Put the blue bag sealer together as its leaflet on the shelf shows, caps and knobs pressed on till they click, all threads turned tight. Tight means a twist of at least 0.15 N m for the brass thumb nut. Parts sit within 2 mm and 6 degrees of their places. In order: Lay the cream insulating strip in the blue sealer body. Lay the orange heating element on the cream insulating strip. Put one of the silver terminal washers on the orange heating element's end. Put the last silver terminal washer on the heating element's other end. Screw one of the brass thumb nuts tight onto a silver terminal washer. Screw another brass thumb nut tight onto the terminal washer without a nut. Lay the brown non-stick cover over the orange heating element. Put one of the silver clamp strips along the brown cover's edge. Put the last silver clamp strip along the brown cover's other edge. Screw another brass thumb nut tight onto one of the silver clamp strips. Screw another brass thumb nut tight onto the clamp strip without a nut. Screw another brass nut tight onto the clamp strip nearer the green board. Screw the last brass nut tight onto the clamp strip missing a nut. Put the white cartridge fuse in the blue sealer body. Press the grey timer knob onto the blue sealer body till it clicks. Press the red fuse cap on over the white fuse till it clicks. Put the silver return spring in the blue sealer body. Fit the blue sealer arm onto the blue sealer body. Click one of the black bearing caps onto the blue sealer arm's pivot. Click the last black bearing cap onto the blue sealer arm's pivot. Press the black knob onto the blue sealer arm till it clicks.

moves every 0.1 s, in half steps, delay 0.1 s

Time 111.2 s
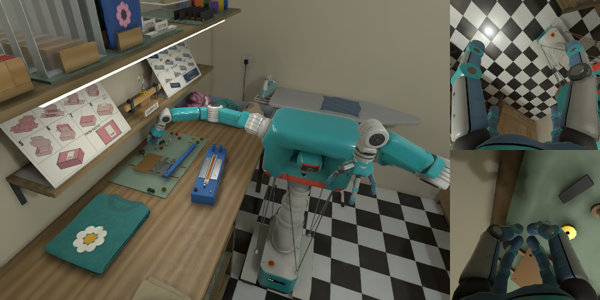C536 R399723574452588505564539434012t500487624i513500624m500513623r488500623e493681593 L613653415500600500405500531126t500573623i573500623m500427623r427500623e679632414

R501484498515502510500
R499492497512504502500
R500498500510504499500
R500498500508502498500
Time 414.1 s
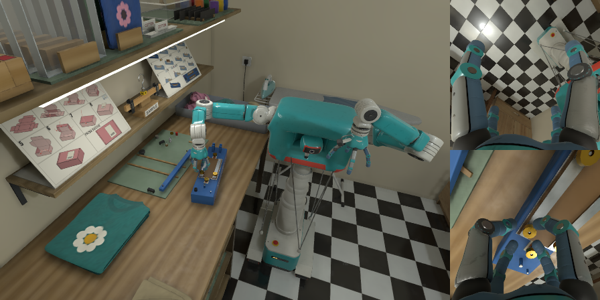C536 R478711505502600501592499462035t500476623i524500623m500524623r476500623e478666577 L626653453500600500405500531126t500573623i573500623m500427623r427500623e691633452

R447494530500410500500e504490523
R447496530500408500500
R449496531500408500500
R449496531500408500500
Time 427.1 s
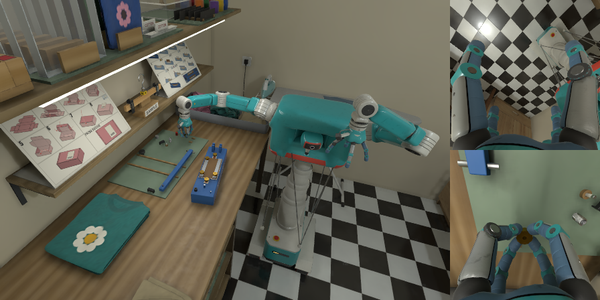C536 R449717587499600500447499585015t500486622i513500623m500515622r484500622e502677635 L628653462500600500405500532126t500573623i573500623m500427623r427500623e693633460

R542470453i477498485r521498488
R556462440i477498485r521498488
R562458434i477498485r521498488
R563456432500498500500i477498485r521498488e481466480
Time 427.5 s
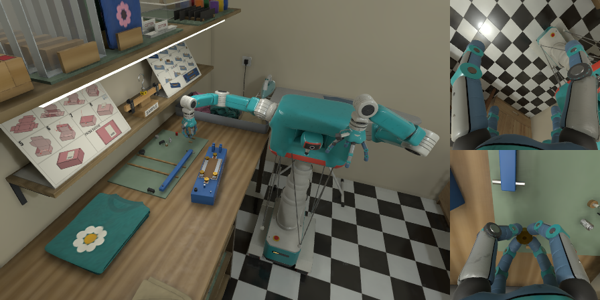C536 R458712578499600501447499585015t500486622i513500623m500515622r484500622e501676634 L628653462500600500405500532126t500573623i573500623m500427623r427500623e693633460

R564462430498484499500i477498485r521498488e481458480
R565472428498464499500i477498485r521498488e478464470
R562484434498440499500i477498485r521498488e480474471
R556494440500420500500i477498485r521498488
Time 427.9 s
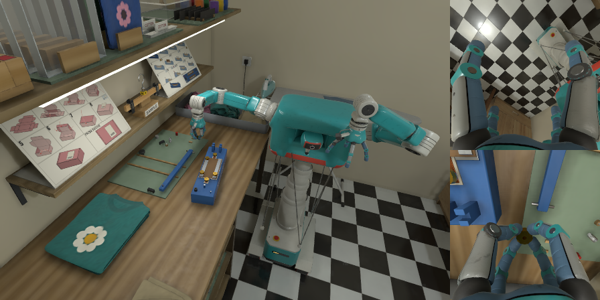C536 R472704563499600500436499577015t500486622i513500623m500515622r484500622e497668629 L628653462500600500405500532126t500573623i573500623m500427623r427500623e693633460

R555496441500412500500i477498485r521498488
R555496441499412497500i477498485r521498488
R555498441499412497500i477498485r521498488
R555498441500412500500i477498485r521497488
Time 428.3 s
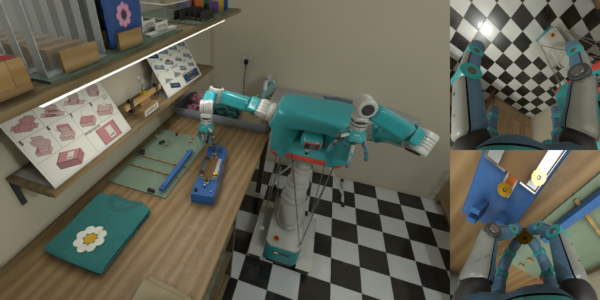C536 R484703549499600500403499524015t500486622i513500623m500515622r484500622e492663621 L628653462500600500405500532126t500573623i573500623m500427623r427500623e693633460

R555502441499412502500i477497485r521497488
R553506442498414499500t500516490i477497485r521497488
R546512450498424499500i477497485r521497488
R538514460500436500500i477497485r521497488
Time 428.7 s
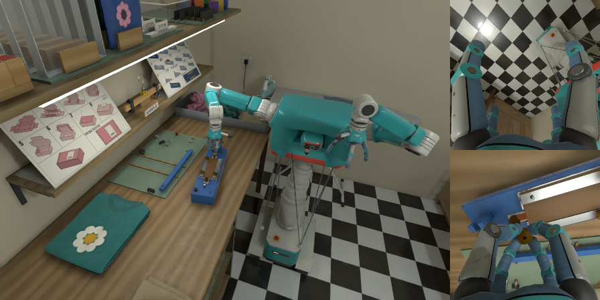C536 R496705536500600500409499459015t500486622i513500623m500515622r484500622e488654609 L628653462500600500405500532126t500573623i573500623m500427623r427500623e693633460

R529510473500454500500i477497486m500479488r521497488
R519506483498472499500i477497486r521497488
R509504491498486499500i477497485r521497488
Ri477497485r521497488
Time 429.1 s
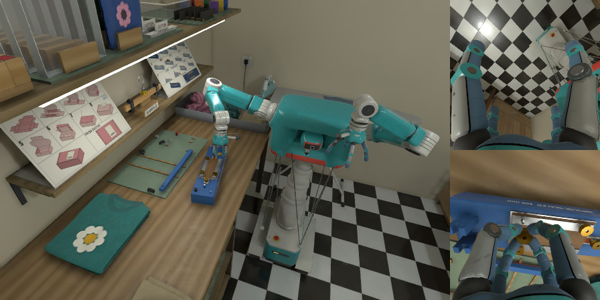C536 R503708530500600499430500429015t500486622i513500623m500515623r484500622e488645601 L628653462500600500405500532126t500573623i573500623m500427623r427500623e693633460

Ri477497485r521497488
Ri477497485r521497488
R498498504i477497485r521497488
R498508508i477497485r521497488
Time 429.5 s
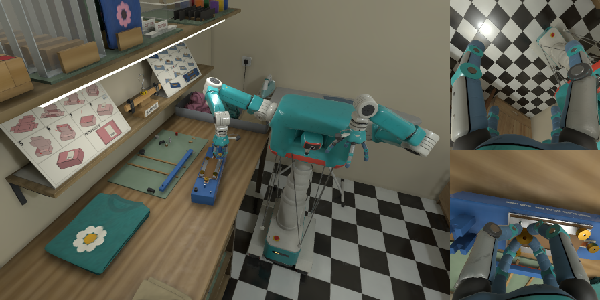C536 R503708529500600499431500427015t500486622i513500623m500515623r484500622e488645600 L628653462500600500405500532126t500573623i573500623m500427623r427500623e693633460

R497520510502500501500i477497485r521497488
R498522508i477497485r521497488
R499516506i477497485r521497488
R501508503i477497485r521497488
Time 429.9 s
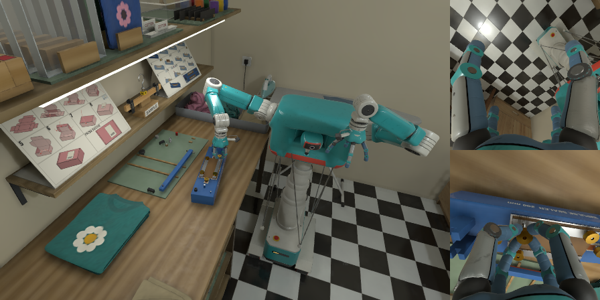C536 R502712531500600500431500427015t500486622i513500623m500515623r484500622e488646601 L628653462500600500405500532126t500573623i573500623m500427623r427500623e693633460

Ri477497485r521497488
Ri477497485r521497488
Ri477497485r521497488
R499498502i477497485r521497488
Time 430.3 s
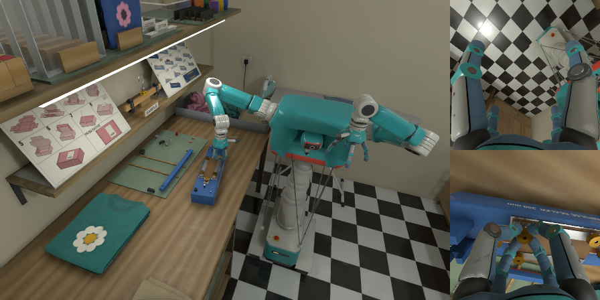C536 R503713531500600500431500427015t500486622i513500623m500515623r484500622e488646601 L628653462500600500405500532126t500573623i573500623m500427623r427500623e693633460

R499500502i477497485r521497488
R500504500i477497485r521497488
R500506500i477497485r521497488
R500506500i477497485r521497488
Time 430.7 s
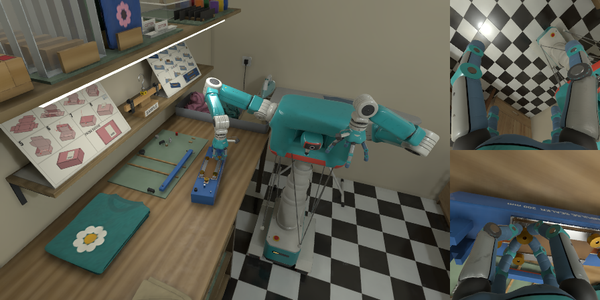C536 R502714531500600500431500427015t500486622i513500623m500515623r484500622e488645601 L628653462500600500405500532126t500573623i573500623m500427623r427500623e693633460

R500506500i477497485r521497488
R501508503i477497485r521497488
R501508503i477497485r521497488
R499506502i477497485r521497488
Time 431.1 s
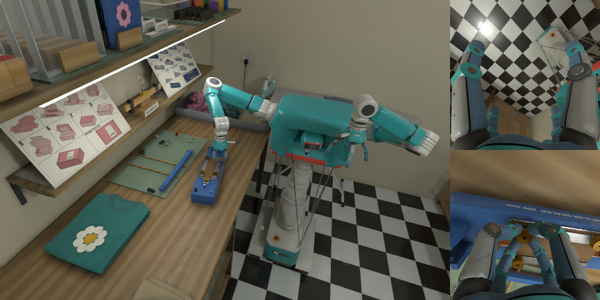C536 R502716531500600500431500427015t500486622i513500623m500515623r484500622e488645600 L628653462500600500405500532126t500573623i573500623m500427623r427500623e693633460

R499498502t500516491i477497486r521497489
Ri477497486r521497488
Ri477497486r521497488
Ri477497486r521497488
Ri477497486r521497488
Ri477497486r521497488
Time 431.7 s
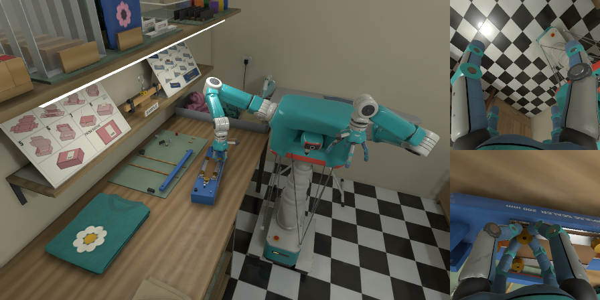C536 R503716531500600500431500427016t500486622i513500623m500515623r484500622e488645600 L628653462500600500405500532126t500573623i573500623m500427623r427500623e693633460

Ri477497486r521496488
R499498502500518500500i477497486r521496488
R499498502500544500500i477497486r521496488
R499498502500572500500i477496486r521496488
R499498502500596500500i477496486r521496488
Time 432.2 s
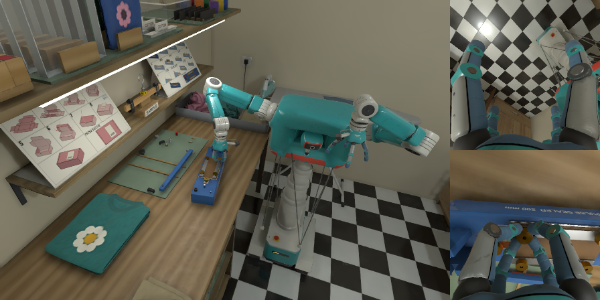C536 R502716531500600500421500439016t500486622i513500623m500515623r484500622e488645600 L628653462500600500405500532126t500573623i573500623m500427623r427500623e693633460

R499498502498608499500i477496486r521496488
R501498503498610499500i477496486r521496488
R501498503500610500500i477496486r521496488
R501498503500608500500i477496485r521496487
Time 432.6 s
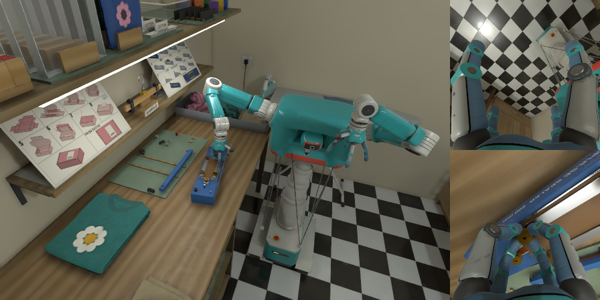C536 R502716531500600499401500511016t500486622i513500623m500515623r484500622e488645600 L628653462500600500405500532126t500573623i573500623m500427623r427500623e693633460

R501498503500608500500i477496485r521496488
R502498501500610500500i477496485r521496488
R502498501500610500500i477496485r521496488
R504498502498610499500i477496485r521496488
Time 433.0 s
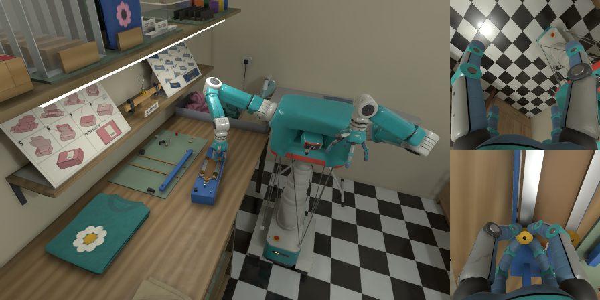C536 R502716531499600501441499581016t500486622i513500623m500515623r484500622e488644599 L628653462500600500405500532126t500573623i573500623m500427623r427500623e693633460

R504498502498610499500i477496485r521496488
R504498502500608500500i477496485r521496488
R504498502500608500500i477496485r521496488
R504498500498610499500i477496485m501479488r521496488
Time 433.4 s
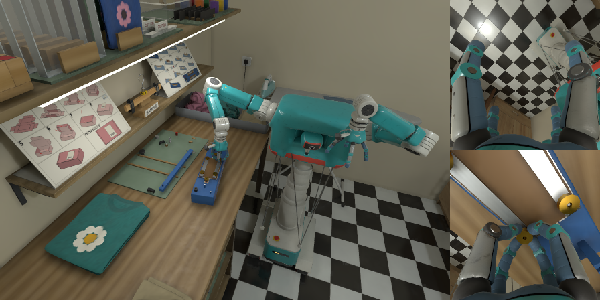C536 R502716531499600501509499600016t500486622i513500623m500515623r484500622e488644599 L628653462500600500405500532126t500573623i573500623m500427623r427500623e693633460

R503498499498610499500i476496485m501479488r520496488
R503498499498608499500i476496485m501479488r520496488
R503498499500608500500i476496485m501479488r520496488
R503498499498610499500i476496485m501479488r520496488
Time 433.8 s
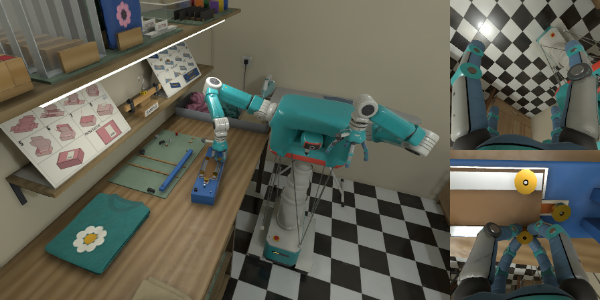C536 R502716531499600502580500560016t500486622i514500623m500515623r484500622e488644599 L628653462500600500405500532126t500573623i573500623m500427623r427500623e693633460

R503498499498610499500t500517490i476496485m501479488r520496488
R503498499498608499500i476496485m501479488r520496488
R501498498500608500500t500516490i477496485m501479488r521496488
R501498498500608500500t500515492i479498487m501481490r519498490
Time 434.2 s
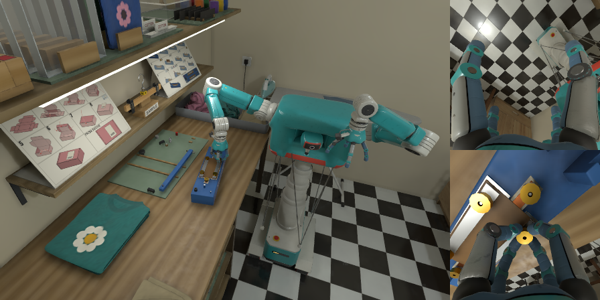C536 R502716531500600501596500472016t500486622i513500623m500515623r484500622e488645599 L628653462500600500405500532126t500573623i573500623m500427623r427500623e693633460

R501498498498596499500t500507497i490498495m500491496r509498496e504494500
R501498498497576501500t500499500i500500501m500501500r499500500
R501496498499532502500t500498500i501500500m500502500r498500500
R500494500500474500500t500497500i503500500m500503500r497500500
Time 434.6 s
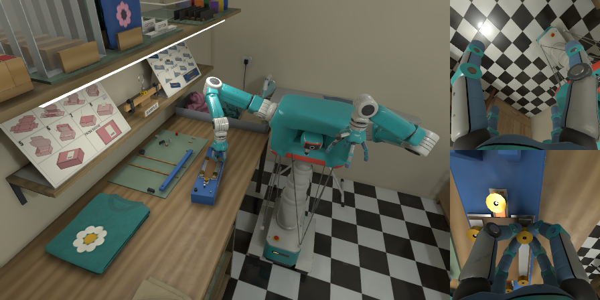C536 R502716531501600501556500417017t500485623i514500623m500516623r483500622e488644599 L628653462500600500405500532126t500573623i573500623m500427623r427500623e693633460

R500496500500430500500t500497499i503500499m500504499r497500499
R500496500500406500500t500495500i508500499m500506500r495500500
R500496500500394500500t500495500
R500498500500390500500m500504501r497500501
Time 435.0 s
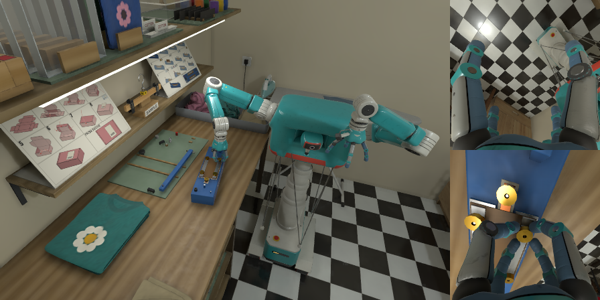C536 R502716531501600501585500447026t500480622i518500623m500519622r480500622e488644599 L628653462500600500405500532126t500573623i573500623m500427623r427500623e693633460

R502498501500390500500r498500501
R501498503500390500500
R501498503500390500500
R501498503502390501500
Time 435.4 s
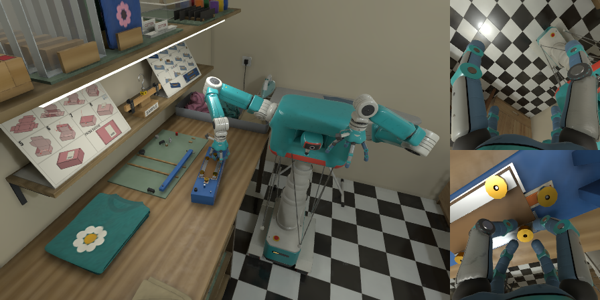C536 R502716531500600501596499527033t500477623i524500623m500523623r477500623e488644599 L628653462500600500405500532126t500573623i573500623m500427623r427500623e693633460

R500496500499390502500
R500496500500390500500
R501498503500392500500
R502498501500392500500
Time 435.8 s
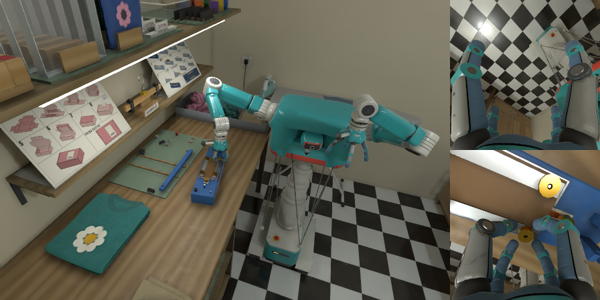C536 R502716531499600501553499585033t500477623i524500623m500523623r477500623e488644599 L628653462500600500405500532126t500573623i573500623m500427623r427500623e693633460

R502498501500390500500
R500498500500390500500
R499498502500390500500
R499496502500390500500
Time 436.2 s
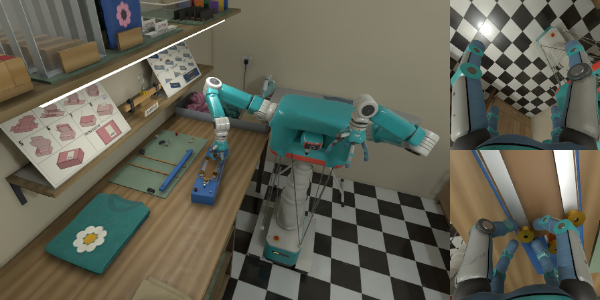C536 R502716531499600501464499593033t500477623i524500623m500523623r477500623e488644599 L628653462500600500405500532126t500573623i573500623m500427623r427500623e693633460

R501498503500390500500
R502498501500390500500
R502498501502390501500e501494498
R499496502499390502500
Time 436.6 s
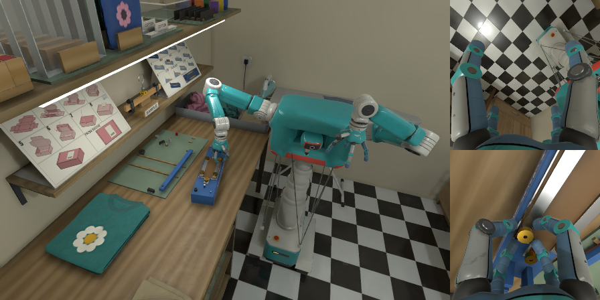C536 R502716531499600500407500536033t500477623i524500623m500523623r477500623e488646600 L628653462500600500405500532126t500573623i573500623m500427623r427500623e693633460

R499498502500390500500
R499498502500390500500
R500498500502392501500
R502498501502392501500e502492496
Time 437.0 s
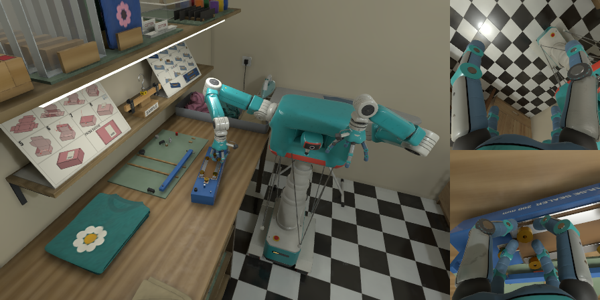C536 R502716531500600499411500455033t500477623i524500623m500523623r477500623e488646600 L628653462500600500405500532126t500573623i573500623m500427623r427500623e693633460

R502496501500390500500
R501498503500390500500i499500500m500498500r501500500
R499498502500404500500t500504500i496500500m500495500r505500500
R500498500500424500500
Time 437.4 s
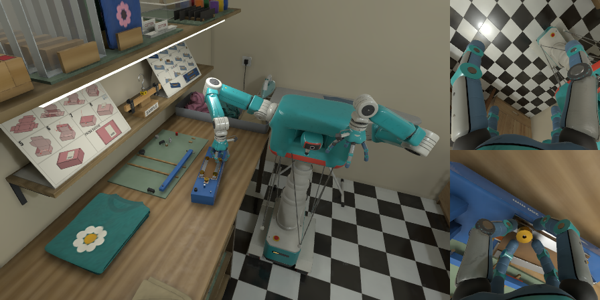C536 R502716531500600500473500404033t500477623i524500623m500523623r477500623e488645600 L628653462500600500405500532126t500573623i573500623m500427623r427500623e693633460

R502496501500454500500t500504501i496500501m500495500r505500500
R502496501500482500500t500504501i496500501m500495500r505500500
Rt500504500i495500500m500495500r505500500
Rt500505500i494500500m500494500r505500500
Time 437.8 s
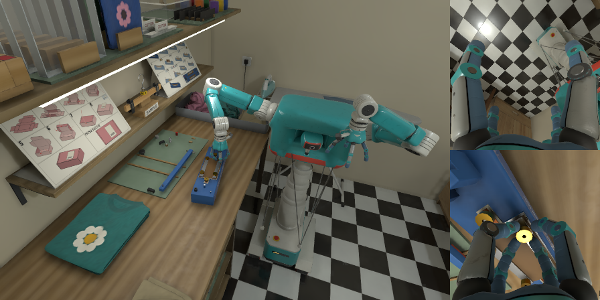C536 R502716531501600500510500401022t500482623i520500624m500517623r482500623e488645600 L628653462500600500405500532126t500573623i573500623m500427623r427500623e693633460

Rt500501500i494500500m500499500r500500499
R501498503500520500500i494500499
R501498503500546500500t500506497i493500496m500492496r508500496
R499498502500572500500t500512494i487500492m500483491r518500492
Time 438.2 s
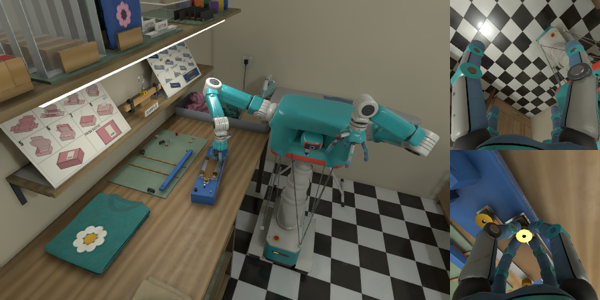C536 R502716531501600500508500400019t500483624i515500624m500516624r483500624e488646600 L628653462500600500405500532126t500573623i573500623m500427623r427500623e693633460

R500498500500594500500t500514493i483500490m500479489r521500490
R500498500500606500500t500512494
R501498503500610500500
R501498503500610500500e503494499
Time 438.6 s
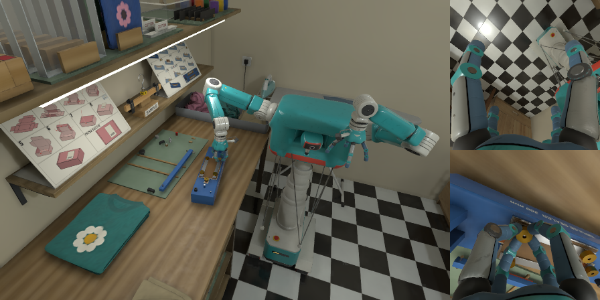C536 R502716531500600500451500413016t500485623i514500623m500514623r485500623e488645600 L628653462500600500405500532126t500573623i573500623m500427623r427500623e693633460

R501498503500610500500
R502498501500610500500
R502498501498610499500t500514493i481500489m499477487r521500489
R501496503498610499500t500516492i478500487m499475485r523500487
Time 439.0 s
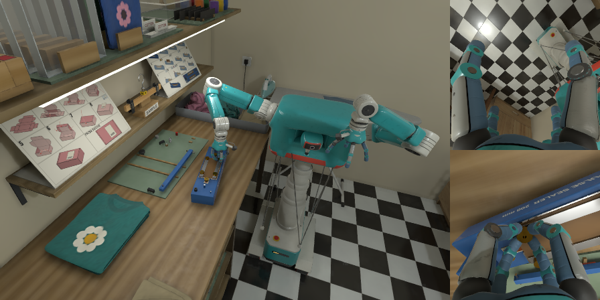C536 R502716531499600501401499488016t500485623i514500623m500515623r485500623e488644599 L628653462500600500405500532126t500573623i573500623m500427623r427500623e693633460

R502496501498610499500t500516490i477500485m499474483r525500485
R504498502500610500500
R504498502500610500500
R502496501500610500500t500516491m499474484
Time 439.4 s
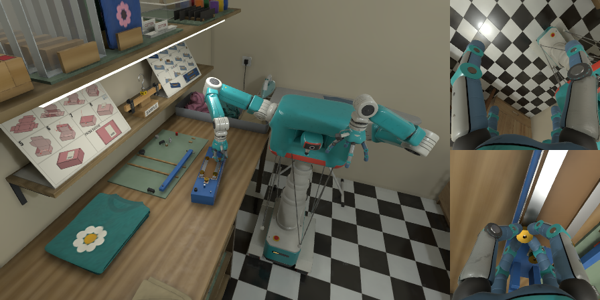C536 R502716531499600501424499565015t500486623i514500623m500514623r485500623e488645599 L628653462500600500405500532126t500573623i573500623m500427623r427500623e693633460

R502496501497610501500
R504496502497610501500
R502496501500610500500
R503498499500610500500
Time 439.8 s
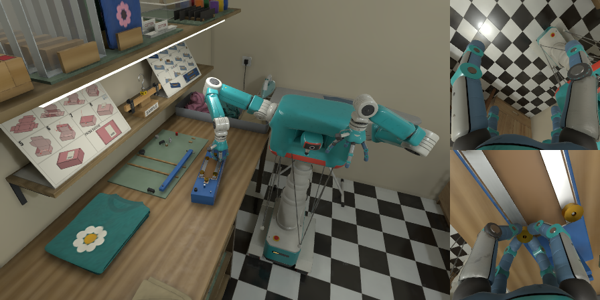C536 R502716531499600501498499600015t500485623i514500623m500514623r485500623e488645600 L628653462500600500405500532126t500573623i573500623m500427623r427500623e693633460

R503498499500610500500t500516491i478501486m499475484r523501486
R502496501498610499500t500515492i478501487m499476485r522501487
R503496499497610501500t500516491i477501486m499474484r524501486
R503498499499610502500i477501486r524501486
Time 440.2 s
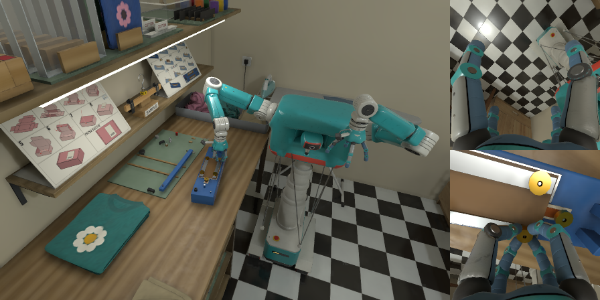C536 R502716531500600502572499569015t500485623i514500623m500514623r485500623e488644599 L628653462500600500405500532126t500573623i573500623m500427623r427500623e693633460

R503496499500610500500i477501485m499474483r524501486
R502496501498610499500i477501486m499474484r524501486
R500498500498610499500
R500498500500610500500
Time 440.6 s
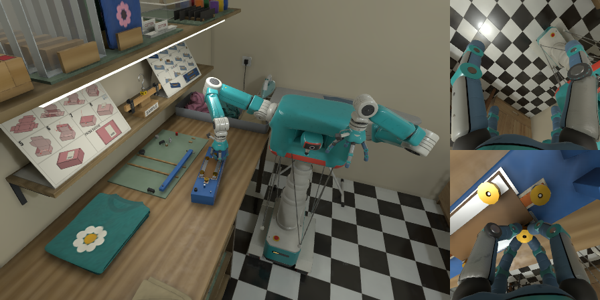C536 R502716531500600502600500503015t500485623i514500623m500514623r485500623e488645599 L628653462500600500405500532126t500573623i573500623m500427623r427500623e693633460

R500496500500610500500t500513493i482501490m499480488r519501490
R500498500500596500500t500506497i492501496m500490495r509501496e503494499
R500498500500576500500t500499500i501500500m500501500r499500500
R502498501500528500500t500498500i501500500m500501500r498500500
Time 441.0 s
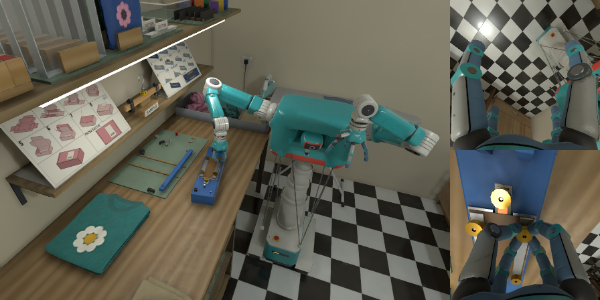C536 R502716531501600501565500424016t500485623i514500623m500514624r485500623e488645599 L628653462500600500405500532126t500573623i573500623m500427623r427500623e693633460

R500498500500474500500t500497500i503500500m500502500r498500500
R500498500500432500500t500497500i503500500m500503500r497500500
R502498501500404500500t500493500i508500500m500509500r494500500
R501498503500392500500m500507500
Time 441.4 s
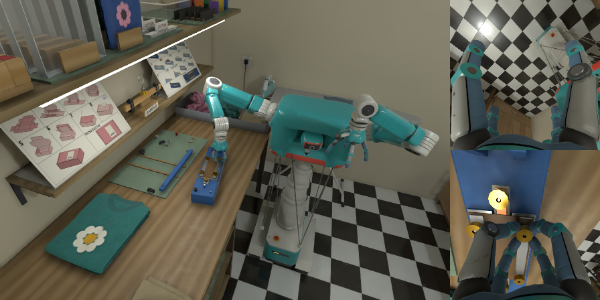C536 R502716531501600501573500431022t500481623i517500623m500517624r482500624e488644599 L628653462500600500405500532126t500573623i573500623m500427623r427500623e693633460

R499496502500390500500t500497500i505500500
R501498503500390500500
R502498501499390502500
R500496500499390502500
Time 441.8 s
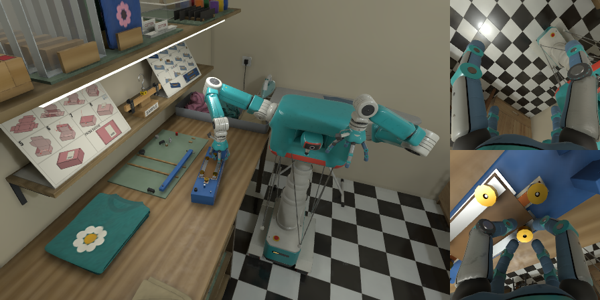C536 R502716531500600501600499507034t500476623i523500623m500523624r477500624e488644599 L628653462500600500405500532126t500573623i573500623m500427623r427500623e693633460

R499498502502392501500
R501498503502392501500
R502496501500390500500
R502498501500390500500
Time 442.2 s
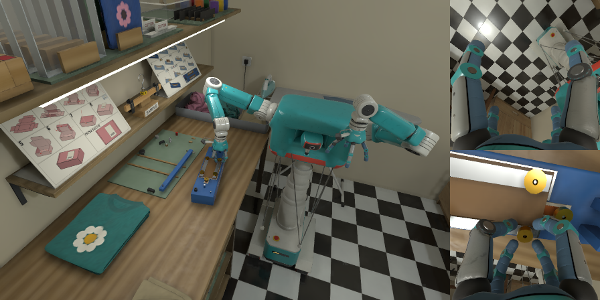C536 R502716531499600501563500578034t500477623i524500623m500524624r477500624e488644599 L628653462500600500405500532126t500573623i573500623m500427623r427500623e693633460

R500498500500390500500
R500498500500390500500
R501498503500390500500e504496502
R501498503500390500500
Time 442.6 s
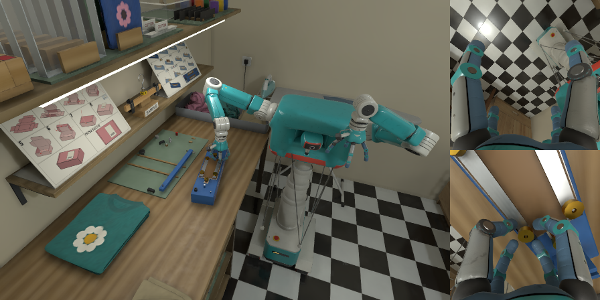C536 R502716531499600501495499600034t500477623i524500623m500524624r477500624e488645599 L628653462500600500405500532126t500573623i573500623m500427623r427500623e693633460

R501498503502390501500
R500496500500390500500
R500496500500390500500
R499498502500390500500
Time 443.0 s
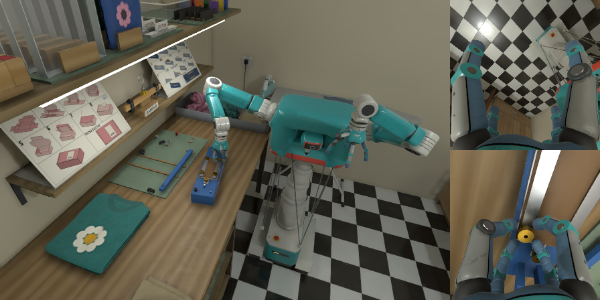C536 R503716531499600500417499555034t500477623i524500623m500524624r477500624e488644600 L628653462500600500405500532126t500573623i573500623m500427623r427500623e693633460

R499498502500390500500
R500498500500390500500
R502498501502390501500
R502496501502390501500
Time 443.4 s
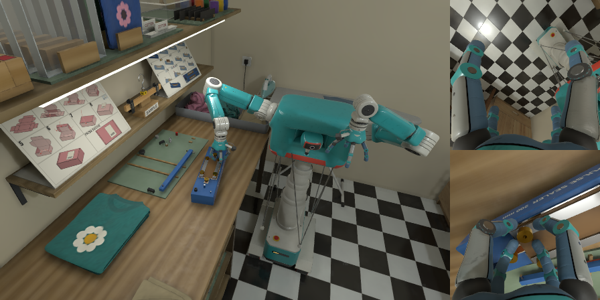C536 R502716531500600500403500475034t500477623i524500623m500524624r477500624e488645600 L628653462500600500405500532126t500573623i573500623m500427623r427500623e693633460

R501496503500390500500
R499498502500390500500
R499498502500392500500t500502500i498500500m500497500r503500500
R502498501500406500500t500505500i495500500m500493500r506500500
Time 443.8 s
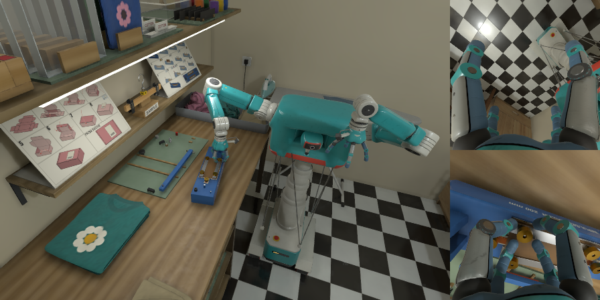C536 R502716531500600500453500412034t500477623i524500623m500524624r477500624e488645600 L628653462500600500405500532126t500573623i573500623m500427623r427500623e693633460

R502498501500424500500t500505500i495500500
R500498500500452500500t500505500i495500500m500493499r506500499
Rt500505500i494500500m500493499r506500499
Rt500505500i494500500m500493500r504500500
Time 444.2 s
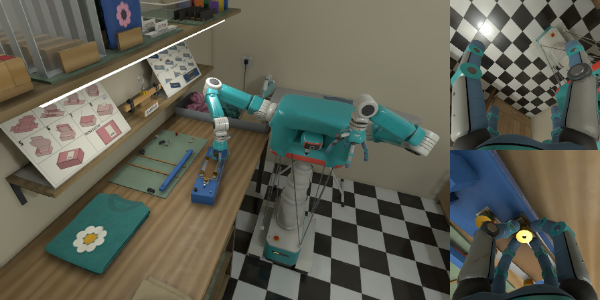C536 R502716531501600500506500400024t500481623i520500623m500518624r481500624e488645600 L628653462500600500405500532126t500573623i573500623m500427623r427500623e693633460

R501496503500500500500t500500499i494500500m500499500r501500500
Rt500504498i497500498m500495498r504500498
Rt500510495i488500493m500485492r514500493
R502498501500518500500t500516492i480500487m500477486r523500487
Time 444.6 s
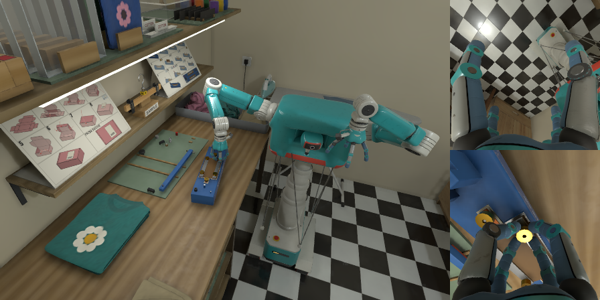C536 R502716531501600500509500400020t500483624i516500624m500516625r482500624e488645600 L628653462500600500405500532126t500573623i573500623m500427623r427500623e693633460

R502498501499544502500t500518490i476500485m500473483r526500484
R502496501499572502500
R502496501500596500500m500475484r524500485
R502496501500608500500i478500487
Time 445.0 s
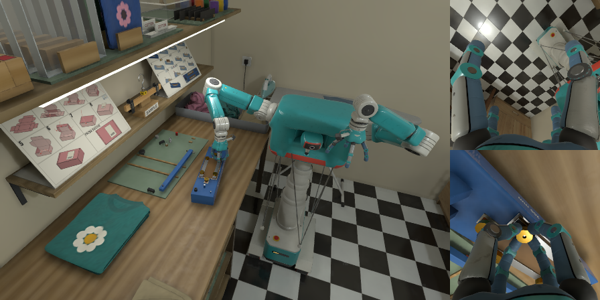C536 R502716531500600500478500402016t500485623i514500622m500514623r485500623e488645600 L628653462500600500405500532126t500573623i573500623m500427623r427500623e693633460

R502496501498610499500
R504496502498610499500
R504496502498610499500
R504496502500610500500
